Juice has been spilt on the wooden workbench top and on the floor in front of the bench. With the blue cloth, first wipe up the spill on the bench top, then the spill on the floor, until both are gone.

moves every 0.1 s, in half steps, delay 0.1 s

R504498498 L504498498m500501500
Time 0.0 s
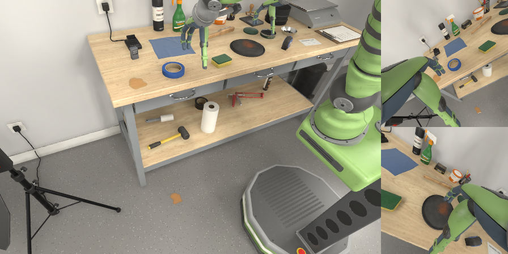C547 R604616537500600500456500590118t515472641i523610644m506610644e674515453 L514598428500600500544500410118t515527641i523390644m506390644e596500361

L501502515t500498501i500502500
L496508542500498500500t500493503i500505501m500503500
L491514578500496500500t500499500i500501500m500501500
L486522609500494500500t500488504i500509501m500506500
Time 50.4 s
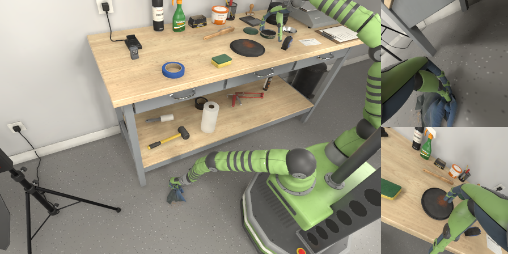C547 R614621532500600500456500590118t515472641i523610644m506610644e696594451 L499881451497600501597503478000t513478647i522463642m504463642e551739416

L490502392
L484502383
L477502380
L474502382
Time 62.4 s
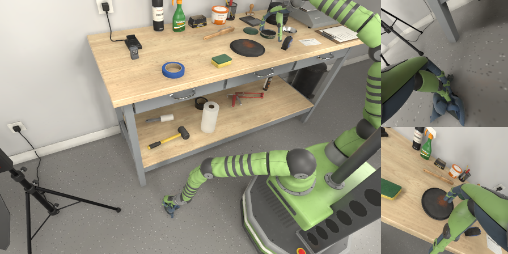C547 R613621532500600500456500590118t515472641i523610644m506610644e696594451 L489879415497600501597503478000t513477647i522463642m504463642e543734403

L472424424498498496500
L476402450499498494500
L481390469498498492500
L483380484497498490500
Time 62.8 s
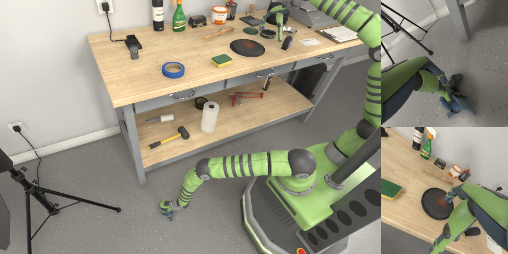C547 R613621532500600500456500590118t515472641i523610644m506610644e696594451 L485870404499600500598501478000t513477647i522463642m504463642e536724395

L484376490497498490500
L485374492497498490500
L486372494498496492500
L486370494498496492500
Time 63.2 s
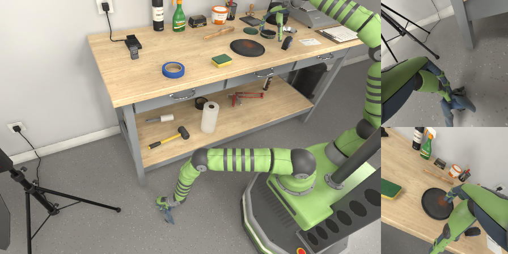C547 R613621532500600500456500590118t515472641i523610644m506610644e696594451 L483849401504600499598496479000t513477647i522463642m504463642e530703394

L486370494498498492500
L486368494497498490500
L486368494499498489500
L486364494499498489500
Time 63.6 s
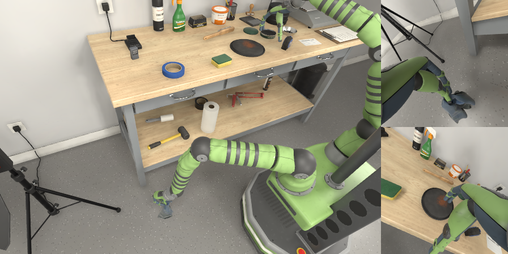C547 R613621532500600500456500590118t515472641i523610644m506610644e696594451 L481829400509600498598491481000t513477647i522463642m504463642e528683393

L485364492499498489500
L485362492497496490500
L486360494498496492500
L486358494498498492500
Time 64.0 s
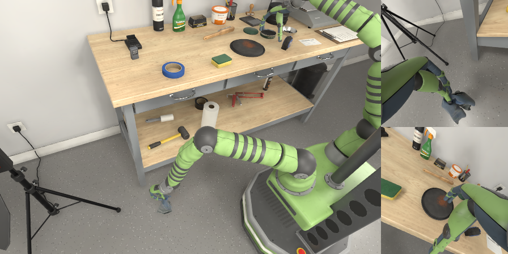C547 R613621532500600500456500590118t515472641i523610644m506610644e696594451 L479811399513599498597486482000t513477647i522463642m504463642e530664390

L486360494497498490500
L485366492497498490500
L486376494498498492500
L488392493498498492500
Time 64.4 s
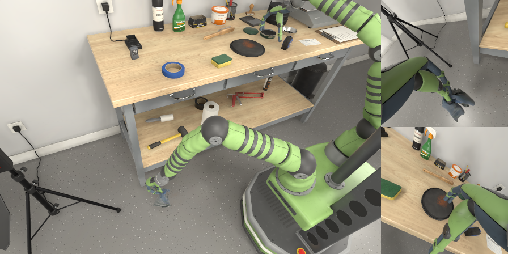C547 R613621532500600500456500590118t515472641i523610644m506610644e696594451 L476787398518598497597481484000t513477647i522463642m504463642e536646387

L491414495499498494500
L496442495
hold
hold
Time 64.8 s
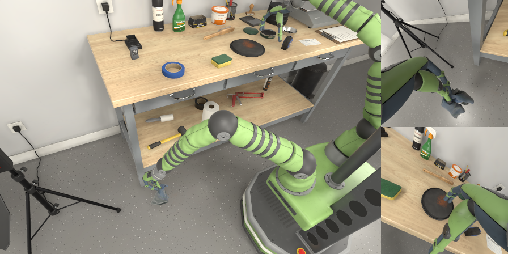C547 R614621532500600500456500590118t515472641i523610644m506610644e696594451 L475774397521598496596478485000t513477647i522463642m504463642e541636384

hold
hold
hold
hold
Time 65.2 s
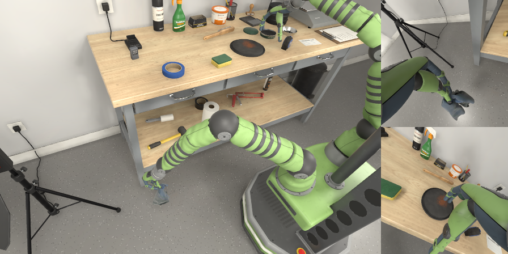C547 R613621532500600500456500590118t515472641i523610644m506610644e696594451 L475773397522598496596478485000t513477647i522463642m504463642e541635383

hold
hold
hold
hold
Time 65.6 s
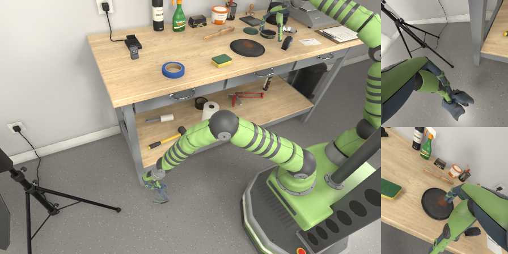C547 R613621532500600500456500590118t515472641i523610644m506610644e696594451 L475773397522598496596478485000t513477647i522463642m504463642e541635383

hold
hold
hold
hold
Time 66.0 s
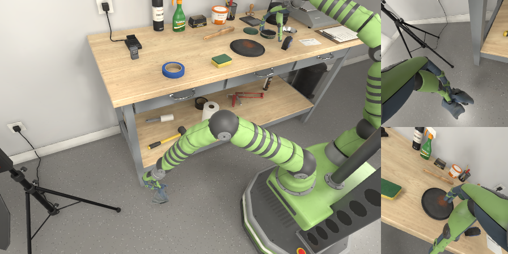C547 R613621532500600500456500590118t515472641i523610644m506610644e696594451 L475773397522598496596478485000t513477647i522463642m504463642e541635383

hold
hold
hold
hold
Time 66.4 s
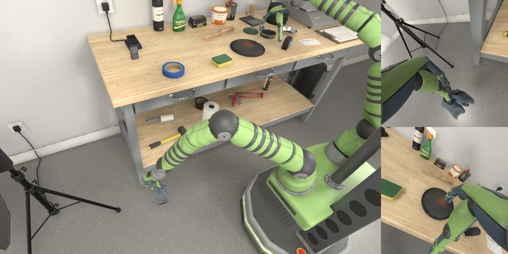C547 R613621532500600500456500590118t515472641i523610644m506610644e696594451 L475773397522598496596478485000t513477647i522463642m504463642e541635383

hold
hold
hold
hold
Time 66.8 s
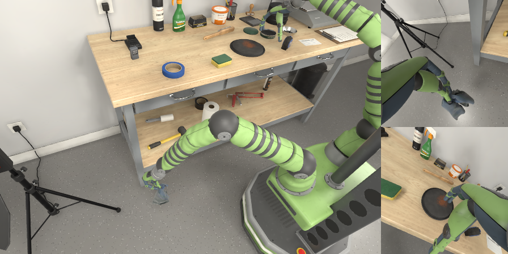C547 R613621532500600500456500590118t515472641i523610644m506610644e696594451 L475773397522598496596478485000t513477647i522463642m504463642e541635383

hold
hold
hold
hold
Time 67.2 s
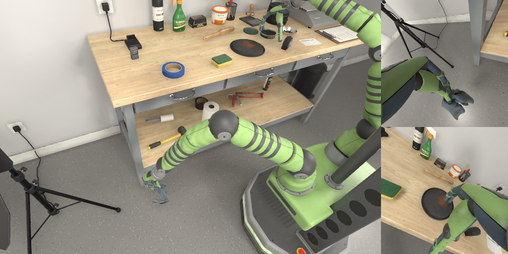C547 R613621532500600500456500590118t515472641i523610644m506610644e696594451 L475773397522598496596478485000t513477647i522463642m504463642e541635383

hold
hold
L506464508501502502500
L513426518502504504500
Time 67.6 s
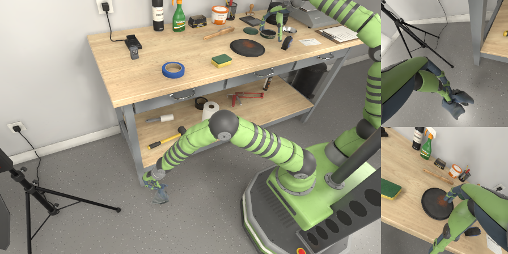C547 R613621532500600500456500590118t515472641i523610644m506610644e696594451 L475773397522598496596478485000t513477647i522463642m504463642e541635383

L521376530503506505500
L526344536503508505500
L530324543501508506500
L531316545502508508500
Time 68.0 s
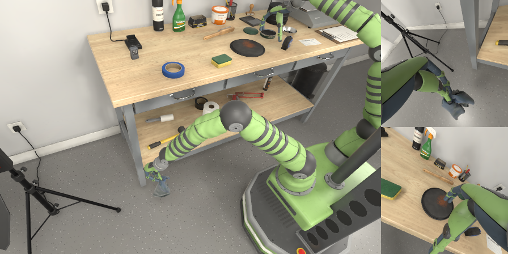C547 R614621532500600500456500590118t515472641i523610644m506610644e696594451 L477755401519598497596481482000t513477647i522463642m504463642e549624383

L533312544502510508500
L533312544503510507500
L534312543503510505500
L533312544503508505500
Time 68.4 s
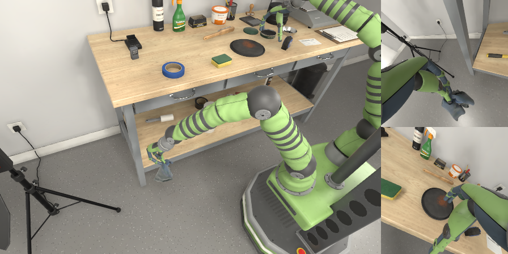C547 R614621532500600500456500590118t515472641i523610644m506610644e696594451 L482726409514599497596486476000t513477647i522463642m504463642e565607381

L533312544503508507500
L533312544503510507500
L534312543503510507500
L534310543502510508500
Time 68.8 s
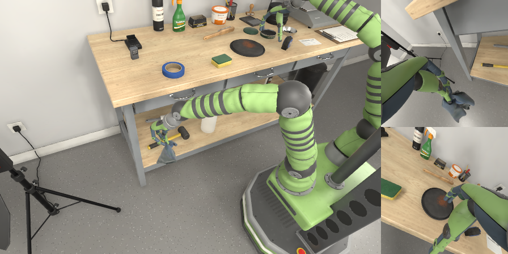C547 R614621532500600500456500590118t515472641i523610644m506610644e696595451 L486697416510599498595490471000t513477647i522463642m504463642e581597374

L533310544502508508500
L533310544502510508500
L533312544503510507500
L534312543503510507500
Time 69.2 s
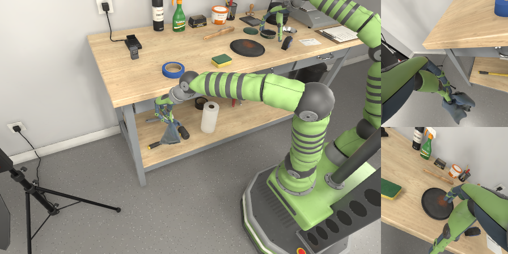C547 R614621532500600500456500590118t515472641i523610644m506610644e696595451 L491668423505600499594495467000t513477647i522463642m504463642e592593367

L534312543503508507500
L535312545503510507500
L532316553503510507500
L531322565503512510500
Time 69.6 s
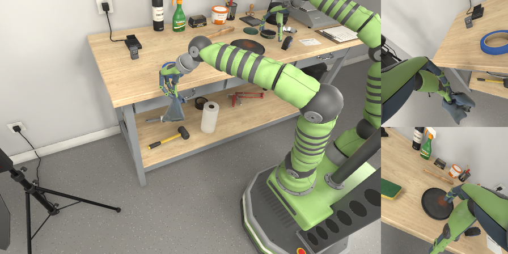C547 R614621532500600500456500590118t515472641i523610644m506610644e696595451 L495642429502600500593498462000t513477647i522463642m504463642e596592365

L527340589506512513500
L523362616508514516500
L517400645511514519500
L510434664514514520500
